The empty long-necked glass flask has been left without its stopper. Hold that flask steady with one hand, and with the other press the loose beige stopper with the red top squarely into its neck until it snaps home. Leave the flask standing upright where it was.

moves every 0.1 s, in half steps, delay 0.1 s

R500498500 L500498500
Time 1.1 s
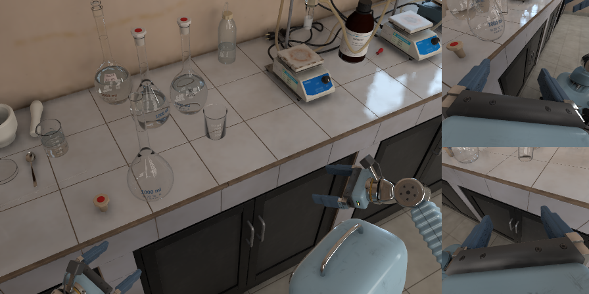C546 R569727431423542547547488588094e638729332 L445726374551532579579519441094e483715286

R500492500 L500492500
R500482500e500484500 L500480500e500484500
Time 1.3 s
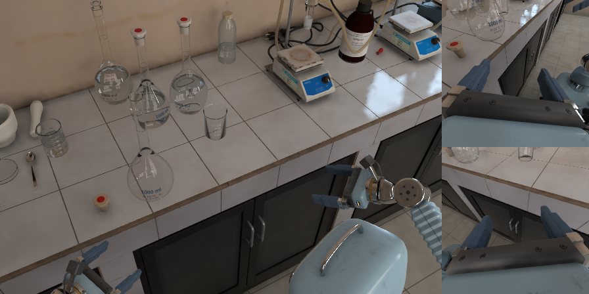C546 R569727431423542547547488588094e638729332 L445726374551532579579519441094e483715286

R502464500e500466500 L502464500e500466500
R502450500e500452500 L502450500e500452500
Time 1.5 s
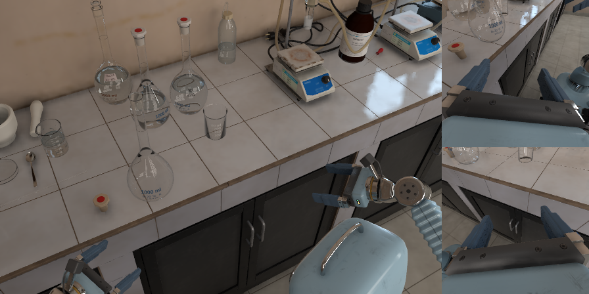C546 R569725431423542547547488588094e638728332 L445724374551532579579519441094e483714286

R502440500e498450500 L502440500e500452500
R500444500e498452500 L500444500e500454500
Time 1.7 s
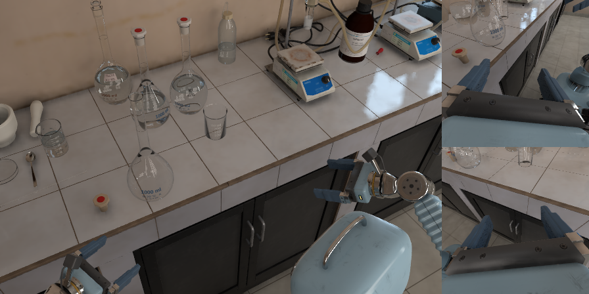C546 R569720431423542547547488588094e638723332 L445719374551532579579519441094e483710286

R500448498e498454500 L500448500e500454500
R500454498e502456500 L500454498e500454500
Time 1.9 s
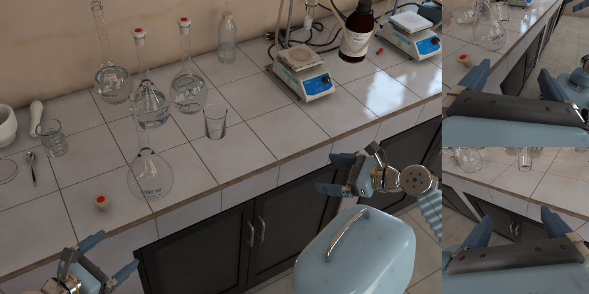C546 R569714431423542547547489588094e638718332 L445714374551533579579519441094e483705286

R502452500e500454500 L502450498e500454500
R502452500e500454500 L502452500e500454500
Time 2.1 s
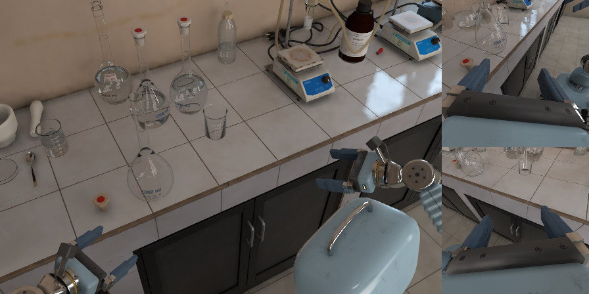C546 R569710431423542547547489588094e638714332 L445709374551532579579519441094e483701286

R500452500e500454500 L500452500e500454500
R500460500e504456497 L500460500e500454500
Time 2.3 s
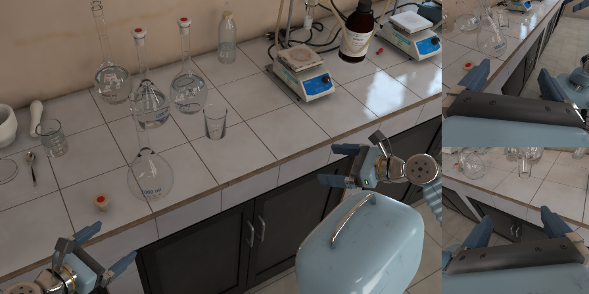C546 R569705431423542547547489588094e638710332 L445705374551532579579519441094e483696286

R500476500e504468497 L500476500e502464498
L502490500
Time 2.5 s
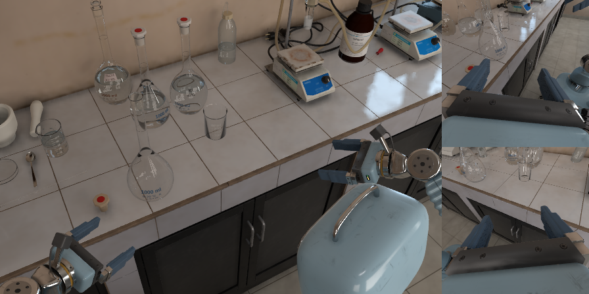C546 R569702431423542547547488588094e638705332 L445701374551532579579519441094e483692286

hold
hold
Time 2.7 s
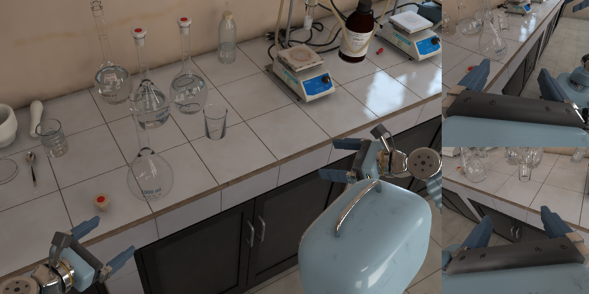C546 R569702431423542547547489588094e639703332 L445701374551532579579519441094e483689286

hold
hold
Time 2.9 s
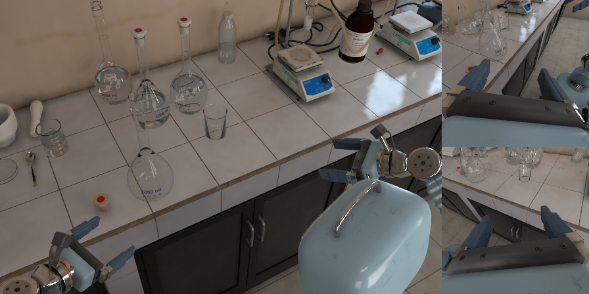C546 R569702431423542547547488588094e638703332 L445701374551532579579519441094e483689286

R484492501500498502500 L497498505500498500500
R462484501499494504500 L494502509500494498500
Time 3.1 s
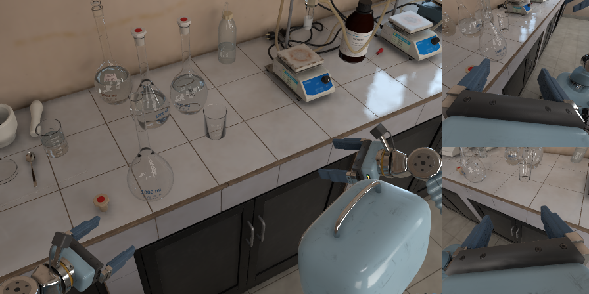C546 R569702431422542547547489588094e638703332 L445701374551532579579519441094e483689286

R431476503500488508500 L489506514500490498500
R411468503500486510500 L487508519499488496500
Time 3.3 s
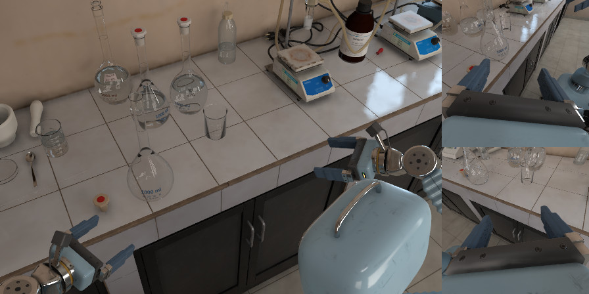C546 R564700431421541545545490589094e638702334 L444702375550532581580518443094e483689286

R397464504500484512500 L483512526501486496500
R389462503498482513500 L478516533501482494500
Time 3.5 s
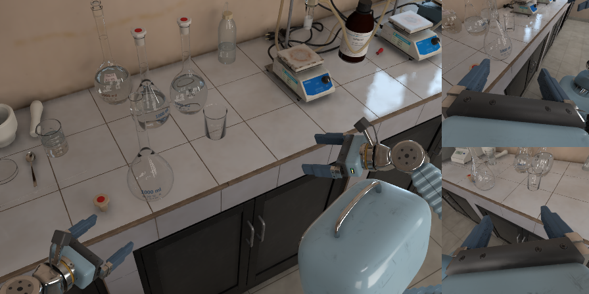C546 R555697432417538541541491591094e637700338 L443703377547532583583517447094e483689286

R385460504498480513500 L476518535501480494500
R386460502499480515500 L474518536499478494500
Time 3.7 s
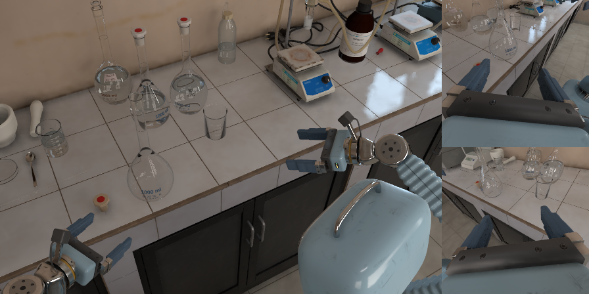C546 R544694432413535535535493593094e636697345 L440705381542530585586516452094e483689287

R386460502501482514500 L474518536499478494500
R387460504501482514500 L475518538499478494500
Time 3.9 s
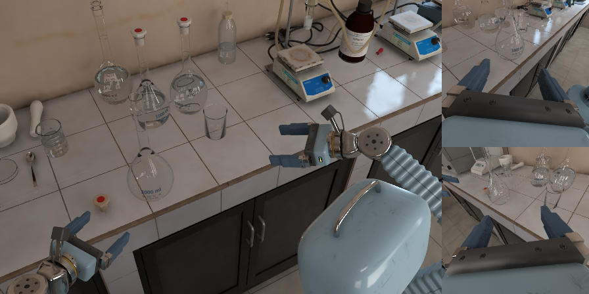C546 R533690432410532529529495595094e633694352 L438707384537530588590514458094e482689287

R387458504501482514500 L475518538500478492500
R387458504499482515500 L474518536500476492500
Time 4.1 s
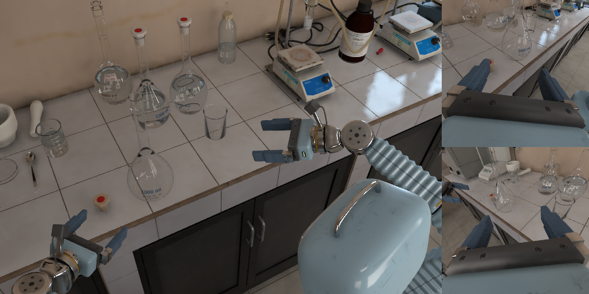C546 R521686433407528524524496597094e629691360 L435709388531529591593511465094e482689288

R389458503499482515500 L474518536501476494500
R389458503499482515500 L474518536499478494500
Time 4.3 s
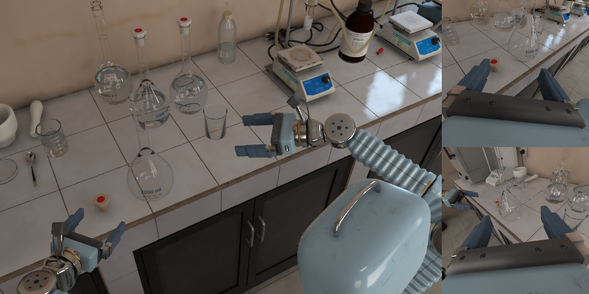C546 R510683433405524518518498598094e624689368 L432711391524528593596509472094e482689289

R389458503501482514500 L474518536499478494500
R387458504501482514500 L474516534499478494500
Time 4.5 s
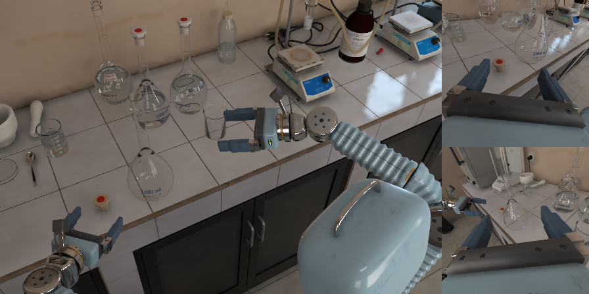C546 R499679434403520512512499599094e618687375 L430713395518528594598507479094e481689290

R388458501501482514500 L475516531501478494500
R393458502499482515500 L477516531501480494500
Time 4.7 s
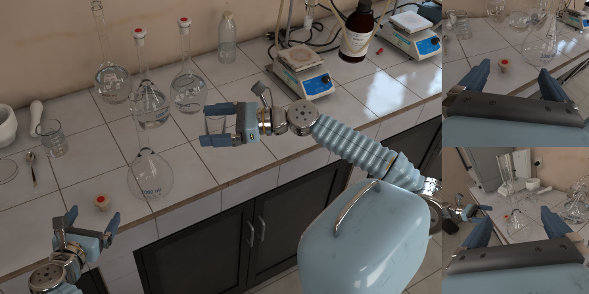C546 R488675434402516506506500600094e610686383 L427715399512528595599504487094e481688291

R394460502499482515500 L481514526501482496500
R403462503499484515500 L484510521499486496500
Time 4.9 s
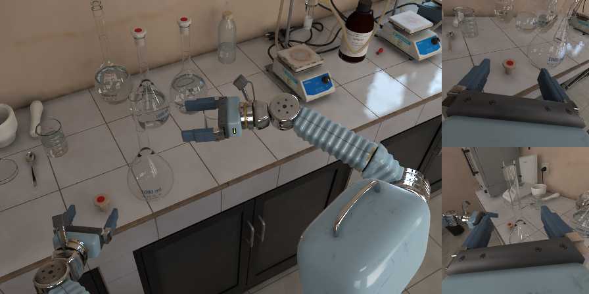C546 R477672434401512500500500600094e601687390 L424717402506528596600502493094e480688292

R421468501500486512500 L489506516499488496500
R445476502502490508500 L494504511500492498500
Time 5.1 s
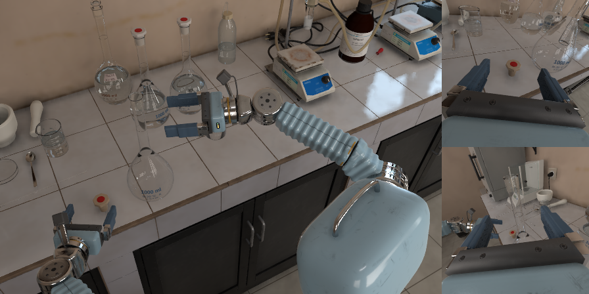C546 R467669434401508494494501600094e592688396 L423718404502528596600501498094e480688293

R474484501501494506500 L499500506
hold
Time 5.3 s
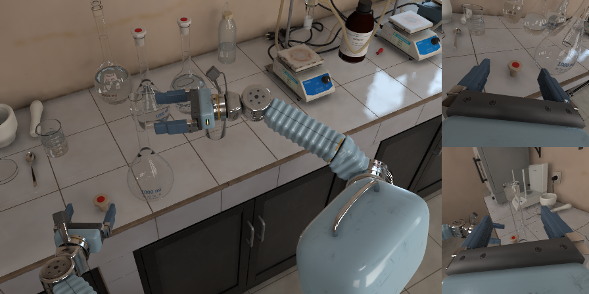C546 R462667435401506491491500600094e586690399 L422719405500528596600500500094e479688293

R502496500 L502496500
hold
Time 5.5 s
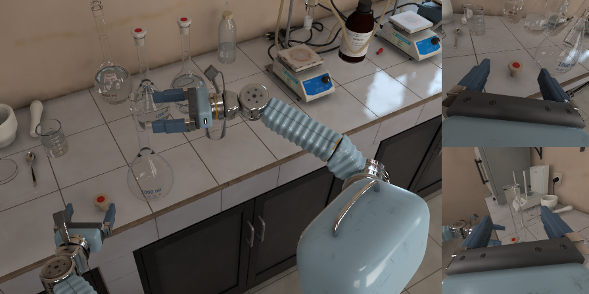C546 R462667435401505490490500600094e584690400 L422719405499528596600500500094e479688294

hold
hold
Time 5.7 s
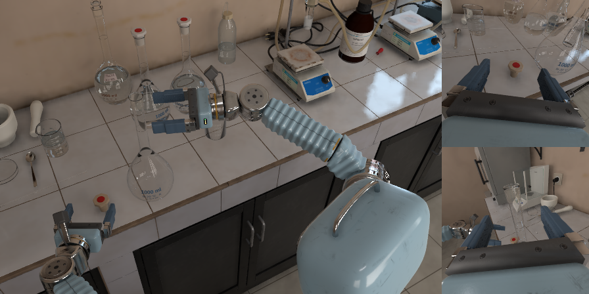C546 R462667434401505490490500600094e584690400 L422719405499528596600500500094e479688294

hold
R504494499 L504492499
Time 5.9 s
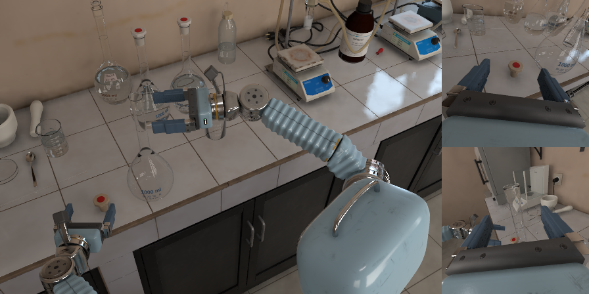C546 R462667435401505490490500600094e584690400 L422719405500528596600500500094e479688294

R506492499
hold
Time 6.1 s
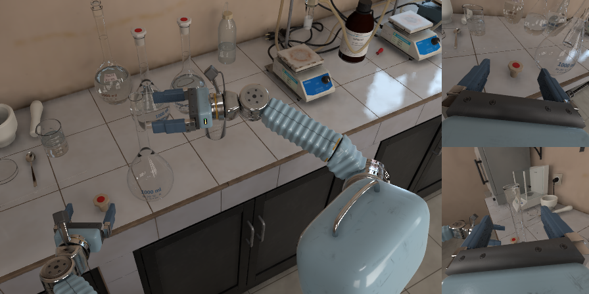C546 R462667435401505490490500600094e584690400 L422719405500528596600500500094e479688294

hold
hold
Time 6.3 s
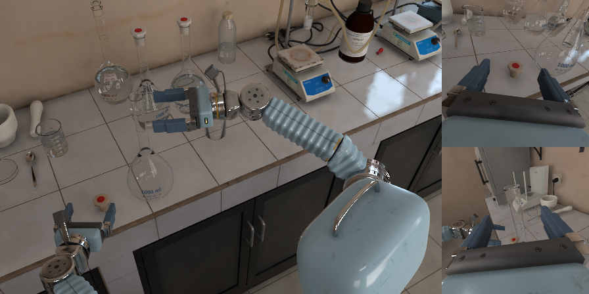C546 R462666435401505490490500600094e585690400 L422719405500528596600500500094e479688293

R491500498500500500466 L504504509504500499474
R479504498 L507512523506500499500
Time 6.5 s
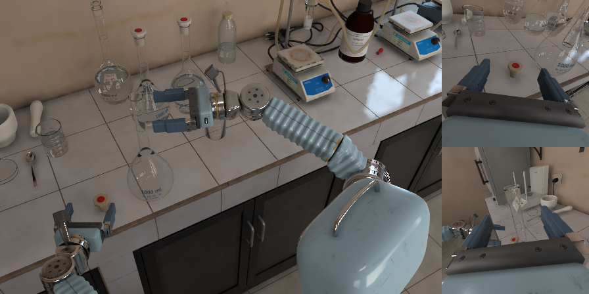C546 R462666435401505490490500600094e585690400 L422719405500528596600500500094e479688294

R465510497500502500500 L505522538510500500500
R459510498 L507526546512500500500
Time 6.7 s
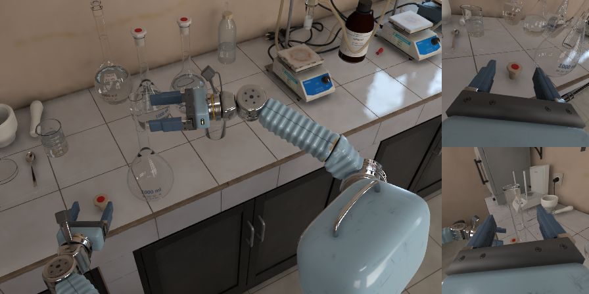C546 R459667434401505491491500600073e583691400 L423720408500525597600500500068e478688295

R458508496 L507526548512502500500
R460506495 L507522548510502500500
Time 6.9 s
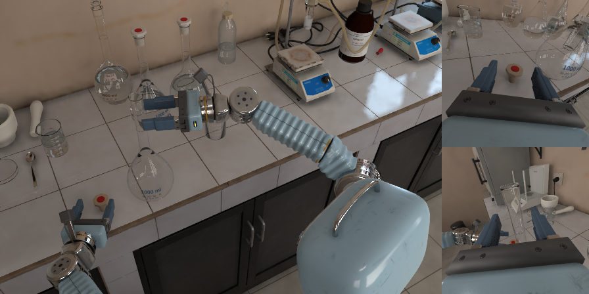C546 R455668434401505491491500600060e580691401 L423723413500521598600500500068e476688298

R469502496 L504516540
R475500495 L504508530
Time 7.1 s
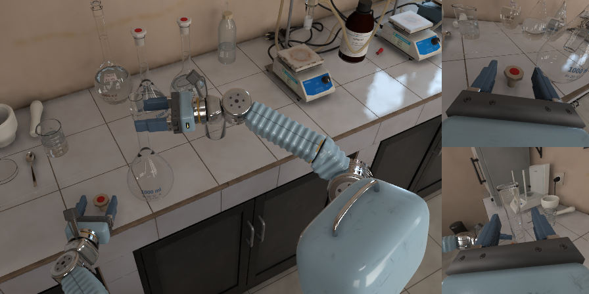C546 R451669434401505491491500600060e576692402 L423726417501518598600500499068e473688302

R487498498 L503502518
hold
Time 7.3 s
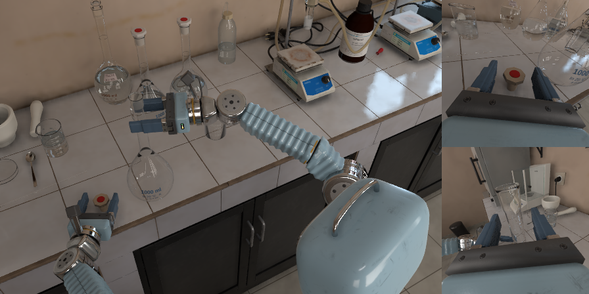C546 R448670434401505491491500600060e574693402 L423727420501518598600500499068e472688304

hold
R504496499500500500460 L502496500500500500460
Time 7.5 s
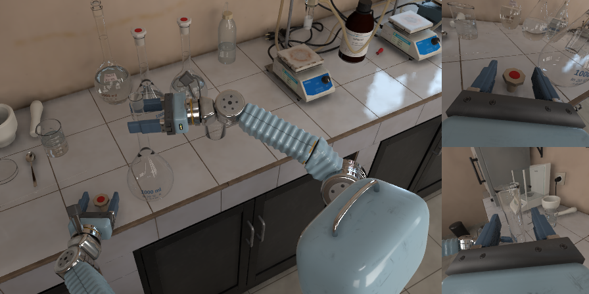C546 R448670433401505491491500600060e573693402 L423727421501518598600500499068e471688305

R502496500500500500460 L502496500500500500460
R502496500500500500460 L502496500500500500460
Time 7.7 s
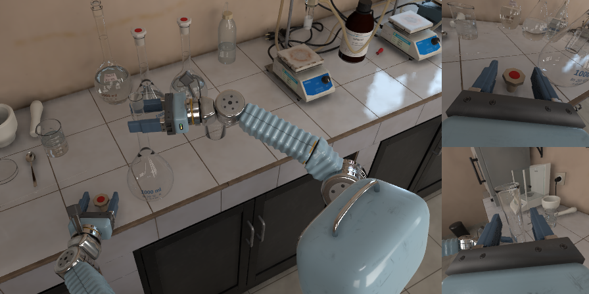C546 R448670434401505491491500600049e573693402 L423727421501518598600499499058e471688305

R502496500500500500460 L502496498500500502460
R504496499500500500472 L502496498500500502490
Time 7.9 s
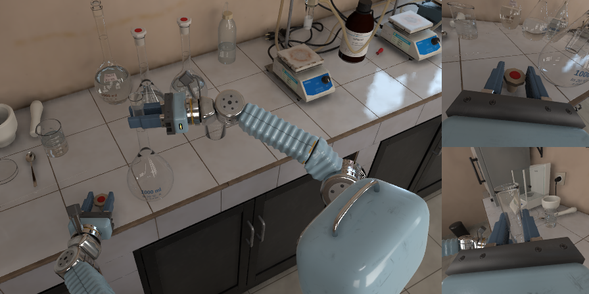C546 R448670434401505491491500600028e573693402 L423727421501518598600499499041e471688305

R504496497 L502496498500500500490
L504496499500500500490
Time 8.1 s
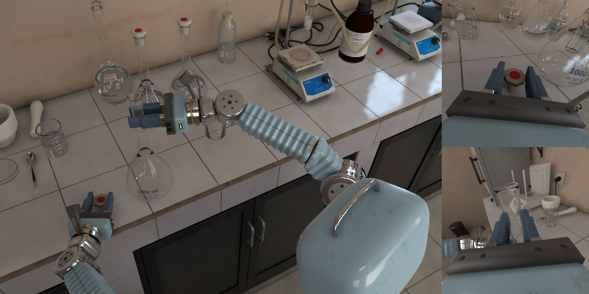C546 R448670434401506491491500600026e573693402 L423727421501518598600500499041e471688305

hold
hold
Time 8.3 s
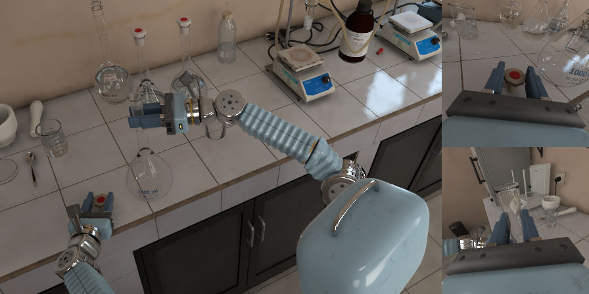C546 R448670434401505491491500600026e573693402 L423727420501518598600500499041e471688305

L502496500
hold
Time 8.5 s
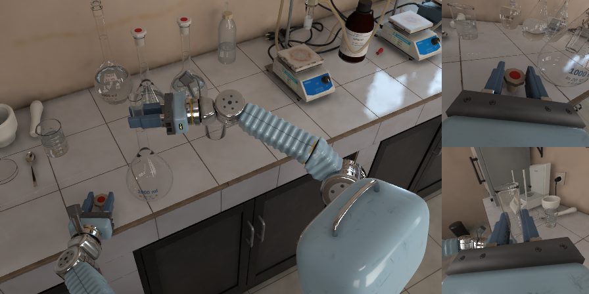C546 R448670433401505491491500600026e573693402 L424727421501518598600500499041e472688305

hold
hold
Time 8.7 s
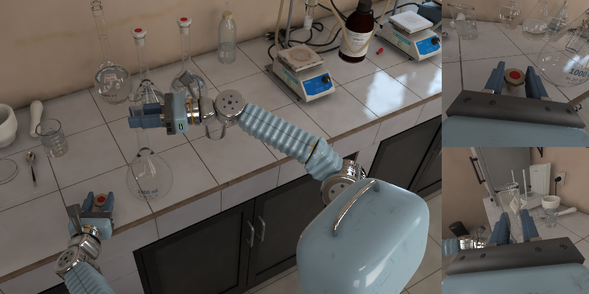C546 R448670433401505491491500600026e573693402 L423727421501518598600500499041e471688305

hold
L501480496
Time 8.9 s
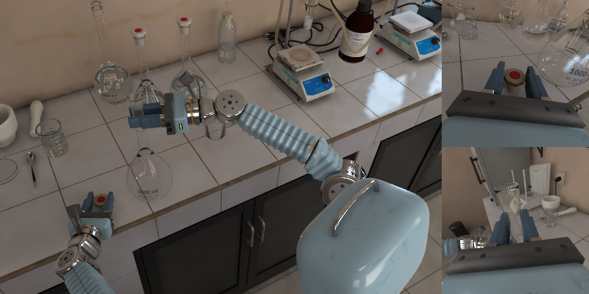C546 R448670433401505491491500600026e573693402 L423727421501518598600500499041e471688305

L503458493
L506428491
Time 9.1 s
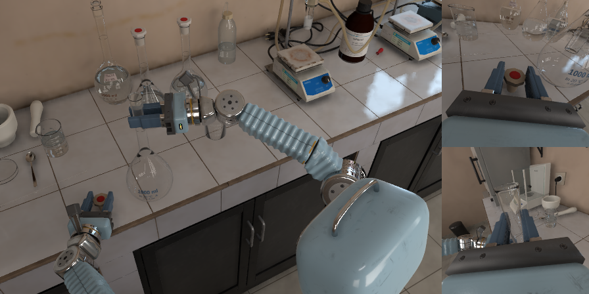C546 R448670433401506491491500600026e573693402 L423725420501518598600500499041e472688305

L511408492
L518394497502502500500
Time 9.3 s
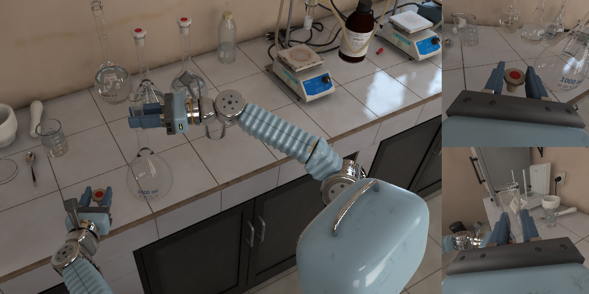C546 R448670433401506491491500600026e573693402 L424718419501518598600500499041e473688302

L527388503502506500500
L536386507500508500500
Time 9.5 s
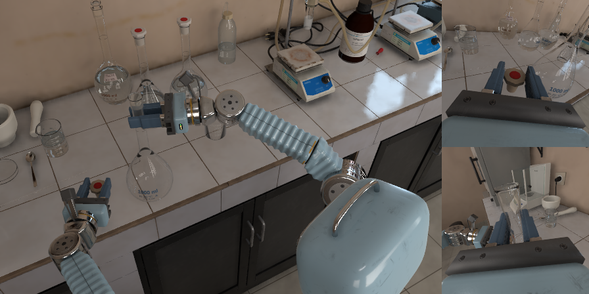C546 R448670433401505491491500600026e573693402 L425708419502517598600500498041e475688300

L538388507500506500500
L538386507502506500500
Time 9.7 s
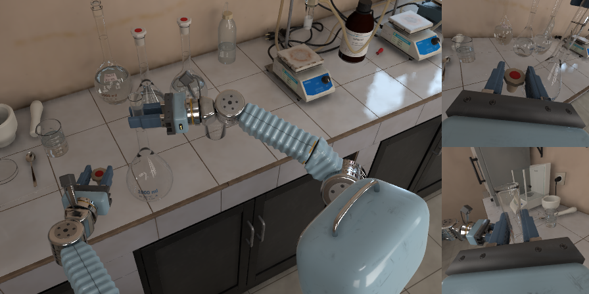C546 R448670433401506491491500600026e573693402 L429697420504518598600500496041e476688299

L538388509502506500500
L538388509500508500500
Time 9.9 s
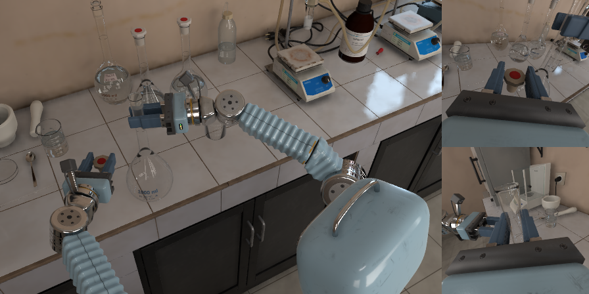C546 R448670433401505491491500600026e573693402 L432687421506517598600500494041e476688299

L538388509500508500500
L538388509502506500500
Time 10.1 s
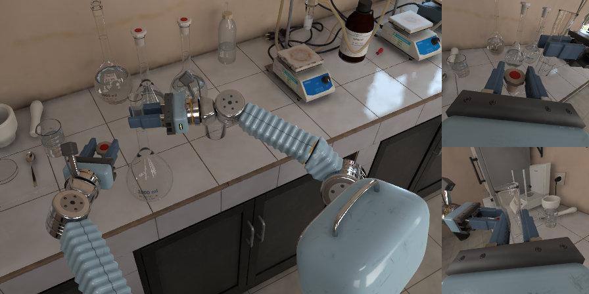C546 R448670433401505491491500600026e573693402 L436676422509518598600500491041e476687301

L540386508502506500500
L540388508502506500500
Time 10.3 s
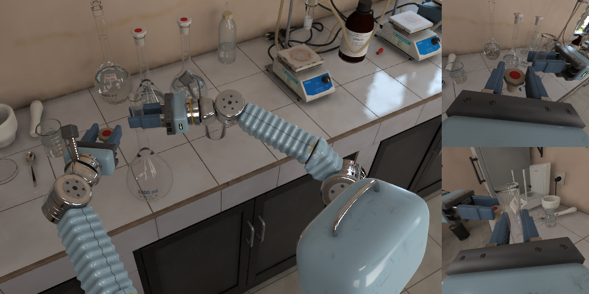C546 R448670433401506491491500600026e573693402 L439666423511518598599500489041e475687304

L539390511502508500500
L540400519502506500500
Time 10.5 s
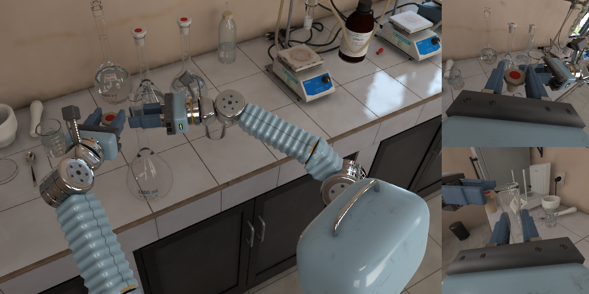C546 R448670433401505491491500600026e573693402 L443655424513518598599500487041e474687308

L542412527502506502500
L543440541
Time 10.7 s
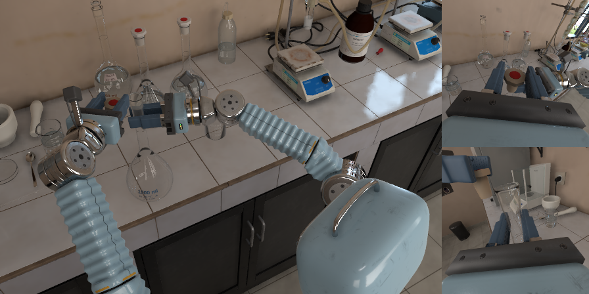C546 R448670433401506491491500600026e573693402 L446646426515518597599500485041e471688316

L538472550
L532494549
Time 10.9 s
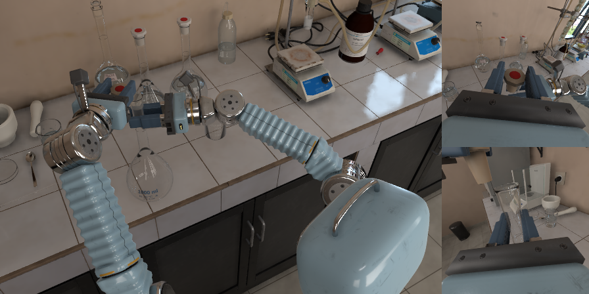C546 R448670433401506491491500600026e573693402 L450641430516518597599500484041e470689325

L526500540
L516500521
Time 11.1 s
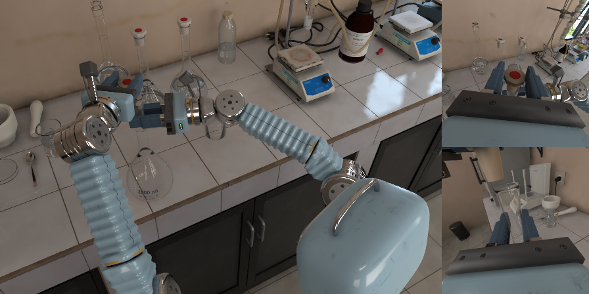C546 R448670434401506491491500600026e573693402 L453641435516517597599500484041e471689329

L508500509
hold
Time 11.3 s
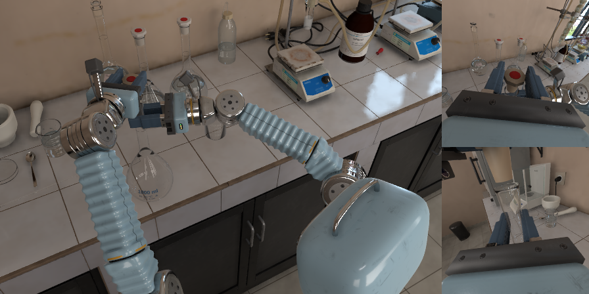C546 R448670434401505491491500600026e573693402 L454642437516517597599500484041e471689331

hold
hold
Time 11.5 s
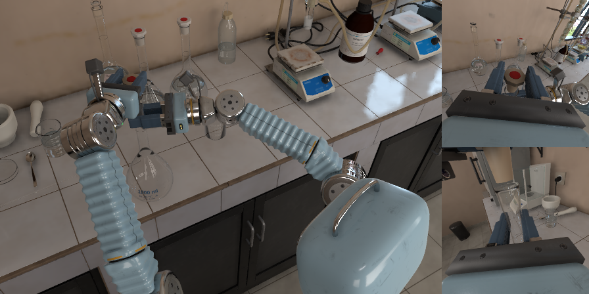C546 R448670433401505491491500600026e573693402 L454642437516517597599500484041e471689331

L504498499
L504502499
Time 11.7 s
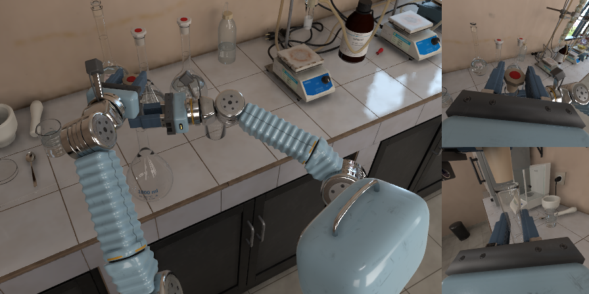C546 R448670434401505491491500600026e573693402 L454642437516517597599500484041e471689331

L504508499
L504516499
